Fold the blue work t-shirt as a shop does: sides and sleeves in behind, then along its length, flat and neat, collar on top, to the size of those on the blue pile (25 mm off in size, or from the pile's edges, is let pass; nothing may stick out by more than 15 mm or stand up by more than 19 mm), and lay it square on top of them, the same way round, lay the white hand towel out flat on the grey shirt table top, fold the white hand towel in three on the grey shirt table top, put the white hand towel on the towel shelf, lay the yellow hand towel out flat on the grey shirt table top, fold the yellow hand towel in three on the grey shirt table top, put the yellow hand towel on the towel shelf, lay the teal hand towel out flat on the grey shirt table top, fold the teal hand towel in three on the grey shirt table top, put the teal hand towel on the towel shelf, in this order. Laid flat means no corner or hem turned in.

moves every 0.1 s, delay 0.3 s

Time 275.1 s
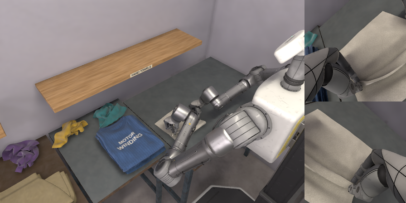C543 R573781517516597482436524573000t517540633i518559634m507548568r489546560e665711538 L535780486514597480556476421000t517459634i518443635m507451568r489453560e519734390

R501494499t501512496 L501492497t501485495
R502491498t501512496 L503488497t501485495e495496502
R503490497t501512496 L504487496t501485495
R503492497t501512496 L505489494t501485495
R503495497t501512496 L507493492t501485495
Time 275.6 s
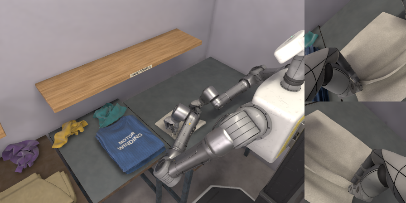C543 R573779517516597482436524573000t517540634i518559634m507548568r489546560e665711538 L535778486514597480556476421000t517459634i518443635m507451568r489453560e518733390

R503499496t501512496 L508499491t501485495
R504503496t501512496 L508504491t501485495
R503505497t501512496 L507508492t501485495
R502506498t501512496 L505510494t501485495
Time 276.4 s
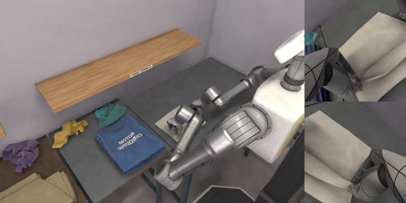C543 R575779515516597482436524573000t517540634i518559634m507548568r489546560e666712537 L539778481514597480556476421000t517459634i518443635m507451568r489453560e520734385

R501502500t501512496 L500503500t501485494
Rt501511496 Lt501485494
Rt501511496 Lt501485495
Rt501511496 Lt501485495
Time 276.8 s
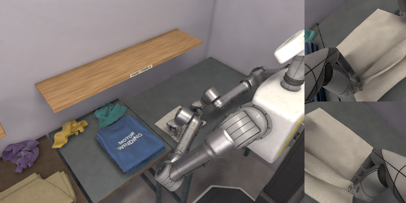C543 R574781516516597482436524573000t517541633i518559634m507548568r489546560e667712537 L539781481515597480556475421000t517459634i518443635m507451568r489453560e521735385

R500498499t501512496 L500499500t501485495
R501494499500500501500t501512496 L500494500501500501500t501484495
R502488498502500502500t501512496 L501488499502500502500t501484495
R505480497504500503500t501512496e504494504 L502482497504500503500t501485495
R507476494505500504500t501511496e506494504 L504478494506500504500t501485495
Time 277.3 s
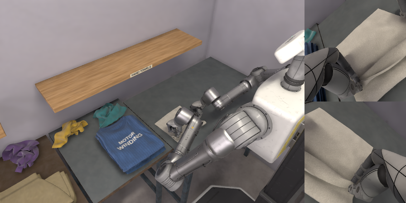C543 R574780515515597482436524573000t517541633i518559634m507548568r489546560e667712537 L539780482514597481556476421000t517459634i518443635m507451568r489453560e520735386

R508478490505500505500t501511496e508497502 L506478491506500505500t501485495
R510482487505500505500t501511496 L509482488506500505500t501485495
R514486484505500505500t501511496 L512485484506500504500t501485495
R517489482506500505500t501511496 L515489481506500504500t501485495e505503482
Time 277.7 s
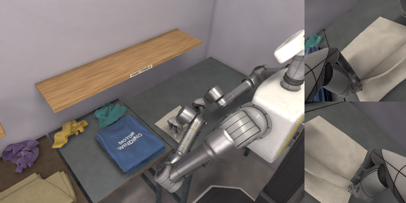C543 R576772514510599488435515574000t517541633i518559634m507548568r489546560e670710538 L540772480509599488557485419000t517459634i518443635m507451568r489453560e520735383

R517493480506500505500t501511496 L518492479505500504500t501485495e507503481
R516498480505500505500t501511496 L518497479505500504500t501485495e509504480
R514504480505500504500t501511496 L516504480505500504500t501485495e511504478
R512507483505500504500t501511496 L513508482505500504500t501485495e511504478
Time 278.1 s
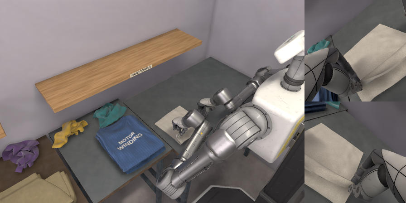C543 R582767507502600496434504575000t517541633i518559634m507548568r489546560e675713536 L545767473503600497558495418000t517459634i518443635m507451568r489453560e523736375

R509507486504500503500t501511496 L510509487504500503500t501485495e509503483
R505506492t501511496 L506506493t501485495e505501491
R501502498t501511496 L502502499500500500500t501485495e501500500
R496498504498500499500t501511496 L497499504498500499500t501485495e497499507
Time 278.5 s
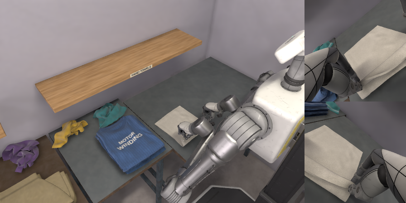C543 R587769501496600503434496575000t517541633i518559634m507548568r489546560e679719531 L550770467498600503558504418000t517458634i518443635m507451568r489453560e527738366

R493496508497500497500t501511496 L493497509497500498500t501485495e493499514
R490495512496500496500t501511496 L490495514496500497500t501485495e490497519
R489497514496500496500t501511496 L488496515495500496500t501485495
R488499515495500496500t501511496 L488498515495500496500t501485495
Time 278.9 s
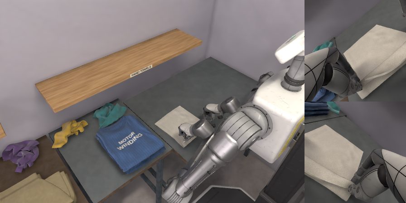C543 R586770502498600501434498575000t517541633i518559634m507548568r489546560e678718532 L549770468499600502558502418000t517458634i518442635m507451568r489453560e526737368

R487503515495500496500t501511496 L489502514495500497500t501485495
R487505514495500496500t501511496e488490509 L489506513495500497500t501485494
R490508513496500496500t501511496 L489509513495500496500t501485494
R491510512496500496500t501511496 L490511512495500496500t501485495
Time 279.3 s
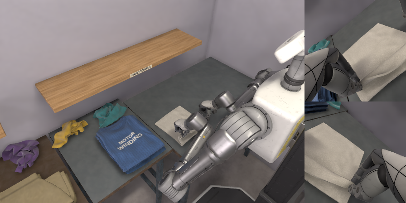C543 R581770508504600494434507575000t517541633i518559634m507548568r489546560e674714535 L545770474504600494558493419000t517458635i518442635m507451568r489453560e523736376

R492512510495500496500t501512496 L491512512495500496500t501485495
R493514509495500496500t501512496 L493514510495500497500t501485495
R494515508496500496500t501512496 L494515507496500497500t501485495
R495514505496500497500t501512496 L495514504497500497500t501485495
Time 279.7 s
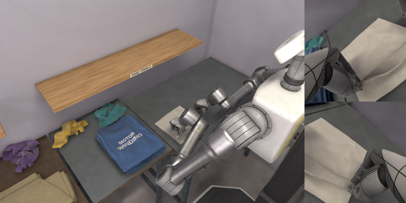C543 R577774513511599487435517574000t517540633i518559634m507548568r489546560e670712537 L541775479510599486557483420000t517459634i518443635m507451568r489453560e521735382

R496510502497500498500t501512496 L496509502497500498500t501485494
R498506501t501512496 L498504501t501485494
Rt501512496 L499502500t501485495
Rt501512496 Lt501485495
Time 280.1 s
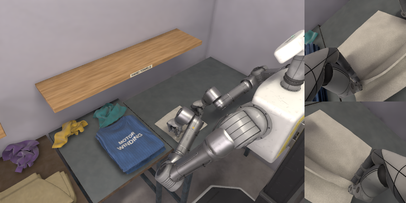C543 R575780515515597481436524573000t517540633i518559634m507548568r489546560e667712537 L539780482514597481556476421000t517459634i518442635m507451568r489453560e521735386

Rt501512496 Lt501485495
Rt501512496 Lt501485495
R501500499501500501500t501511497i501490497r500500501 L500500499501500500500t501486495m500501500
R500501500503500502500t500506498i500495498m500499503r500499504 L500500500504500502500t501492497i501506497m500502503r500502504e499499497
R500501500505500504500t499498500i499504500m500499507r500497507 L500500500506500504500t500499499i500499500m500504506r500501505
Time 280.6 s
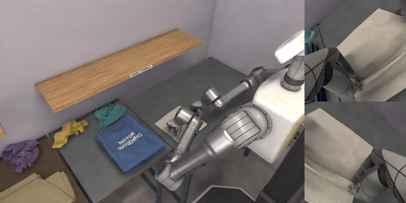C543 R574781515515597481436524573000t517540633i518559634m507548568r489546560e667712537 L538781482514597480556476421000t517459634i518442635m507451568r489453560e521735386

R500500500506500505500t499495501i499508501m499499510r500499506e504504497 L500500500507500505500t499506500i499492500m499501510r500503508
R500500500506500506500m499500508r500499506e505504497 L500500500507500505500t499504500i499496500r500501506
R500500500506500506500t499492501i499507501m500500505r500499505e505505496 L500500501507500505500t499507500i499494500r500501505
R500499500506500506500t499495500i499503500e505506495 L499500501507500505500m500500502
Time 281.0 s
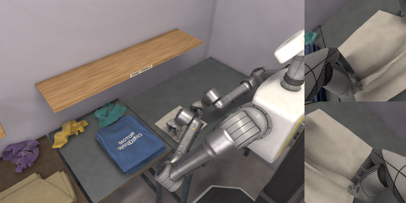C543 R574781516512598486435518574000t517539633i517561634m507547573r489544566e668714536 L538781482511598485557482420000t517459634i517440635m507454573r489455565e521735383

R500499500507500506500t499492500i500504500e505506495 L499500500507500505500t499508500i500494500m500500502
R499499500507500506500t500496500i500501500 L500499499507500505500i499497500
R500499500506500506500t499494499i500504500 L500498500506500505500t499508500i500495500
R500499501506500505500 L500499500506500505500i499496500
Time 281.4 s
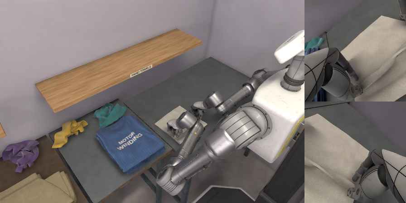C543 R574781516504600495434507575010t515531634i516569635m507547580r489543571e671716534 L537781483504600495558494418007t516467634i517434635m507453580r489456571e522736380

R500499501506500505500t499494499i500506500 L500499500507500505500t499508500i500493500
R499499501505500505500t499493500i500506500 L500499501506500504500t499509500i500492500
R498499502t499494500 L498499504t499508500
R497499504 L496499507
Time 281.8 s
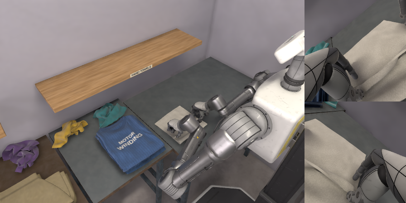C543 R573781517496600504434495575019t514525634i517573635m507547580r489543571e673718532 L537781484497600504558505418017t515474634i516428635m507453581r489456571e525737376

R496499506 L494500507501500500500
R496500506t500500501 L494500506t500499500
R495500506t500502501 L495500506t500497501
R495500505t501504500 L495499507t501495501e495497509
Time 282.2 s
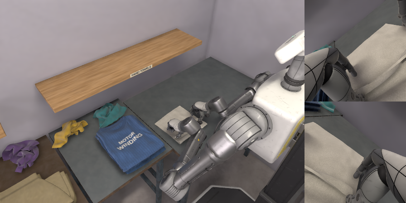C543 R572781519493600507434490575028t513518633i517578635m507547580r489543571e673718532 L535780486494600508557510419030t513483634i517421635m507453581r489456571e525737377

R495500506t501505500 L494500508t501494500
R495500506t501505500e495496503 L494500507t501494500
R496500506t501505500e495496503 L494499507t501495500
R496500505t501505500e496497503 L495498506
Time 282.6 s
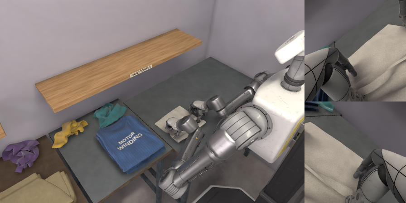C543 R570781521493600507434490575028t513519634i517578635m507547580r489543571e671718532 L533780489494599508557510419028t513482635i517421635m507453581r489456571e523737380

R496500505i500498500 L495499507t501497500
R495499506t500507499i500493499m500500498r500501498 L495500507
R495499506t500506499m500500496r500500497 L494500507
R494500506t500504499r500500497 L494499506t500498499
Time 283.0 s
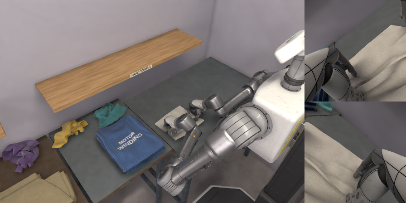C543 R568781524493600507434490575024t514522634i517578635m507547580r489543571e670716534 L531780492494600508557510419024t514477635i517421635m507453581r489456571e522736382

R494499505i500499500m500500497r500500497 L494499507
R495497504i500501501 L495498507
R496495504500500500500t500500501 L496496505499500500500
R496493505498500498500m500500501r500500501 L495493504498500499500t500501500
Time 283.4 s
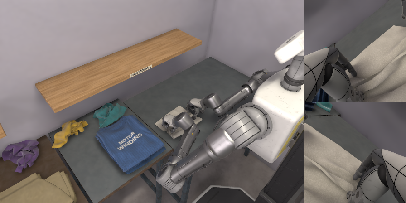C543 R565781527493600507434490575016t515527634i517571634m507547576r489544568e668716534 L528780495494600508557510419023t514476634i517421635m507453581r489456571e521735385

R494490508496500497500m500500502 L494490506496500497500t500501500
R491488511496500496500t500501500 L492488509496499496500t500501500
R488489513496500496500t500499500i500502500m499500502r500500502e484484511 L491489511496498497500t500498500i500501500
R487490514496500496500t499497500i499505500m499500502r500500503 L489491511496497497500t500501500i499500500
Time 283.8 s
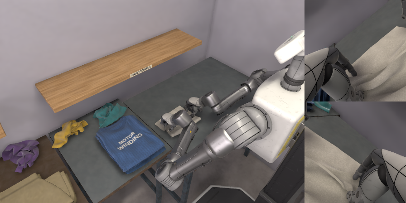C543 R563779529495600505434493575017t515527634i517573635m507547575r489544567e666714536 L526779498496600506558508419023t514476634i517421635m507453581r489456571e519734388

R486491514497500497500t499496500i499506500m500500502r500500503 L488493511496497497500e492490520
R486493514497500497500t500499500i500502500m500500503 L488494512496497497500e492490520
R485494514497500497500t500498500i500502500 L486494512496497497500
R485495515497500497500 L485494512497496497500t500501500
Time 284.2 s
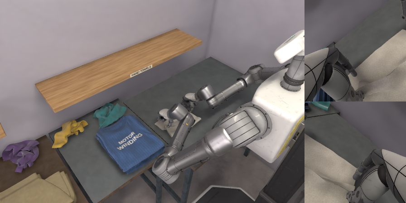C543 R559775534500600499434501575020t514525634i516576635m506547578r489544570e660708540 L522775502501600500560500420023t514476634i516421635m507453580r489456571e516731395

R484496516497500498500 L484495511497496498500
R485496514497500498500t500499500 L485495510497497498500
R489498510 L488497507498498498500
R493498506499500499500 L492497505499499499500
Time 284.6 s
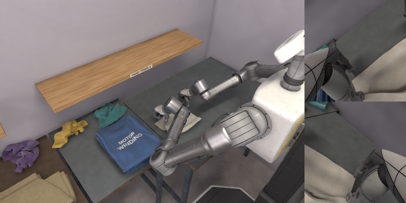C543 R552774540505600494434507575024t514523634i516579635m507547580r489544571e653704541 L516773507505600495564493423024t514477634i516421635m507453580r489456571e514728403

R497499502
hold
hold
hold
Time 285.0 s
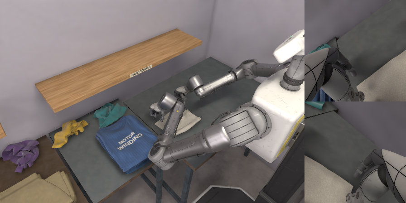C543 R548773544507599491434511574025t514522634i516579635m507547581r489544571e649702542 L511773510508599492566489425024t514478634i516421635m507453580r489456571e513726406

hold
R502502500 L500502499
R502505501 L500505498
R502509501501500500500 L499509498t500496500i500503500m500500499
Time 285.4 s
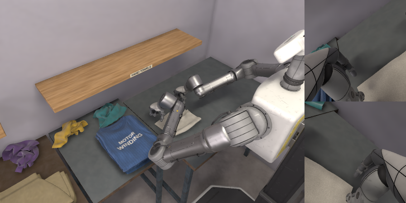C543 R548773544507599491434511575025t514522634i516579635m507547581r489544571e649702542 L512772510508599492566489425024t514478634i516421635m507453580r489456571e513726406

R501511500501500501500t500501500i500499500e497504497 L499510498501500501500t500499500i500500501m500500499
R500512501 L499512498t500497500i500502500
R500511502 L499513499t500501500i500501500m500500501
R500511501501500501500i500499500 L499513500i500501500
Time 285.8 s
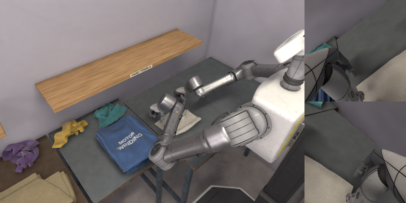C543 R548777545506599492434510575024t514522634i516579635m507547581r489544571e650704541 L511776510507599492566490425022t514476634i516422635m507453580r489456571e514727405

R499510501 L499512500501500501500
R499508499 L500510499
R500506498t501502500i500498500 L500507499t500499501i500502500
R501503498t500503499m500500499 L501504498t500499500i500503499
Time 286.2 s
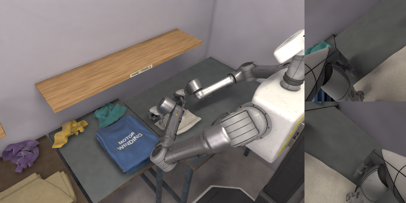C543 R548782546506600493434509575023t514523634i517578635m507547581r489544571e649706539 L510781510506600493566490425022t514476634i516422636m507453580r489456571e516728405

R502502497t501508499i501493499m500500498r500500498 L502504497499500499500t500494499i500507499m500500498r500500499
R502502497499500499500t501511498i501488498m500500496r500500497 L502503496t501489498i501512498m500500496r500500497
R502502497t500509498r500500497 L502503495t500491498r500500497
R502501497499500498500t500509498i501490498m500500497r500500497 L502503496498500499500t500491498i501511498m500500497r500500497e497498501
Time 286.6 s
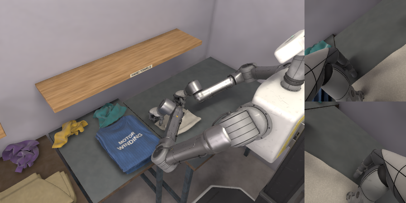C543 R548783546505600493434508575019t515527634i517577635m507547579r489544571e649707538 L510783510506600494566492425020t514474634i516423635m507453580r489456571e517729404

R503500496t500509498i501491498m500500497r500500497 L502501497t500491498i501509498m500500497r500500497
R503500497498500499500t500508498m500500497r500500497 L502501497498500499500t500492498m500500497r500500497
R502499498498500499500t500506499i501494499m500500497r500501497 L502500497498499498500t500493499i501506499m500500497r500499497
R502499498t499505499i500496499m500500497r500501497 L502499498t500495499i501504499m500500497r500499497
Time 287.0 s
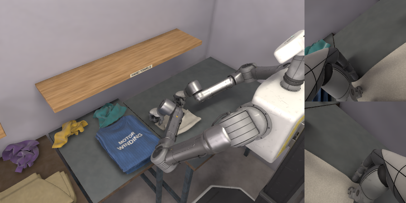C543 R548783544507599492434510575001t517538632i518564633m507546575r489544566e649707538 L511783509507599492565490425002t516464632i517437633m507454575r489456567e516728404

R501499498499500499500t499505499i500496499m500500497r500501497 L502500498499500499500t499495499i500504499m500500497r500499497
R502500498498500498500t499505499i500496499m500501497r500501497 L502500498499500499500t499495499i500505499m500499497r500499497
R502499498t499505499i500495499 L502499497498500498500t499495499
R502499498498500498500t500506499m500501498r500501499 L502500497498500498500t500495499i501506499m500499498r500499499
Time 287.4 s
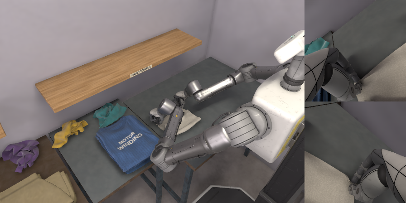C543 R549783544508599490434513574000t517542631i518560632m507546571r489545562e649707539 L511784508509599490566487426000t517459631i518440632m507453571r489455562e516728404

R502499498498500498500t500506498i501494498m500501499 L502500497498500498500t500494498i501506498m500499499
R502499499498500498500t500507498 L502500497497500498500t500493498i501507498
R502500499497500497500t500507498i501494498 L503500497497500497500t500493498
R502500499496500497500t500507498 L502500498496500497500t500493498
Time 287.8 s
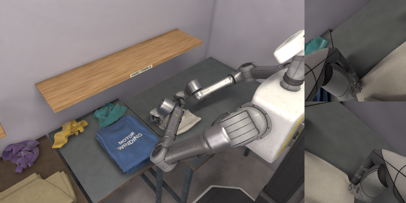C543 R549783543511599487435517574000t517543632i518559633m507548568r489546560e648706539 L512783507512599488565483426000t517459632i518441633m507452568r489454560e515728405

R502500498496500496500t500507498 L502500498496500497500t500492498i501507498
R503500498497500497500t500507497i501493498 L502500499496500497500t500492498
R502500498498500498500t500507497 Lt500492498i501508498
Rt500507497 L501501498t500491497i501509497
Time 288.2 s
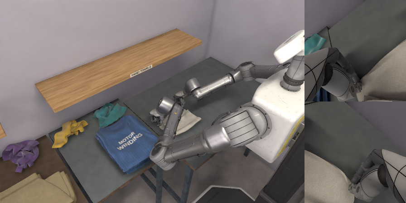C543 R550783542515597482436523573000t517543632i518559633m507548568r489546560e646705540 L513783507516597483565477427000t517459632i518441633m507452568r489454560e515727407

R501499499t500507498 L501501498499500499500t500491497
R501497499t500507498 L501499498t501490497
R501496500t500507498 L500496499t501490497
R500494500t500507498i501493498e496494503 L499494500t501490497i502509497
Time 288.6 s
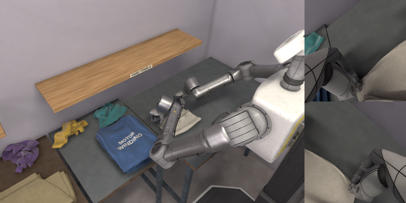C543 R550783542516597480436526573000t518543632i518559633m507548568r489546560e646704540 L513783506518597481564474428000t517459633i518442634m507452568r489454560e515726408

R499493501t500508498 L498492501t501490497
R499494501t500508497i501492497 Lt501490497
Rt500506498i501494498 Lt500490497i501511496
Rt500506498 L501499499t500490497
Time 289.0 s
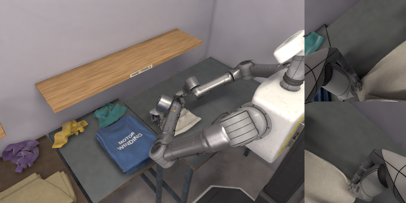C543 R550781542516597480436525573000t518546632i518557633m507548568r489546560e646702541 L513781507518596480564473428000t517458633i518442634m507452568r489454560e514726408

Rt500507498 Lt501490496
Rt500507497 Lt501489496
Rt500507497i501492497 Lt501489496i502511496
R500499500t500507497 L500499500t501489496
R499499501t500507498 L499499502t501489496
R498499503t500507498 L498499504501501501500t501489496
R496499505t500507497 L496499506t501489496
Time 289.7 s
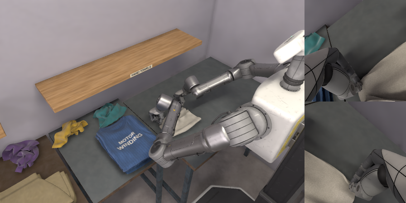C543 R550781543516597480436526573000t518546632i518557633m507548568r489546560e646702541 L513781507518596480564473428000t517458633i518442634m507452568r489454560e514726408

R495498508501500500500t500508497 L494499508501501501500t501489496
R493498509501500501500t500507497 L493499510t501489496
R493498509501500501500t500507497 L493499510501501501500t501489496
R494499508501500501500t500508497 L493499510t501489496
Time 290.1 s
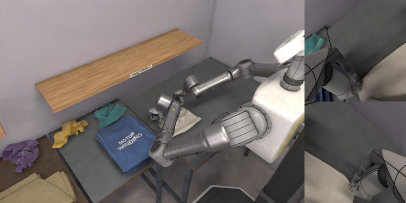C543 R549781544517597480436526573000t518546632i518557633m507548568r489546560e644702541 L511781509517597481564474427000t517458633i518443634m507452568r489454560e514725410

R494499508501500501500t500508497 L493499510502501501500t501489496
R494499508501500501500t500508497 L492498510t501489496
R494499509502500501500t499494502i499506502m500499512r500497511 L491499510t501489496
R495500509t499498502i499502502 L492499510501501501500t501489496
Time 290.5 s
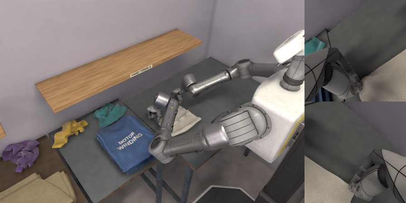C543 R546781548516597481436524573000t518545632i518557633m507548568r489546560e642701540 L508781513516597481563475426000t517458633i518443634m507452568r489454560e514723414

R495500509501500501500 L492499510t501489496
R494499508t500502501i500497501 L493499509502501501500t501489496
R495499506501500501500t501504500i501496500 L494499508t501489496e499494509
R497499504t500502499 L496499504501500501500t501489496
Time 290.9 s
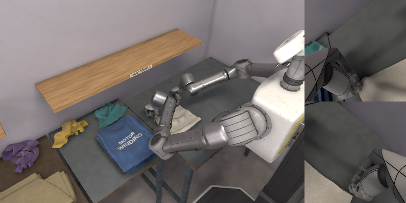C543 R543781553515597483436523573000t517542634i517560635m507547579r489543570e639701540 L504781518515597483562477425000t517458633i518443634m507452568r489454560e514721418

R499499502t501509497i502491496m500500499r500500498 L497498502t501489496
Rt501514495i502486494m500500496r500500497 Lt501489496
Rt501515495i502485494r500500497 L500498500t501489496
Rt501514495i502486495m500500497r500500497 Lt501489496
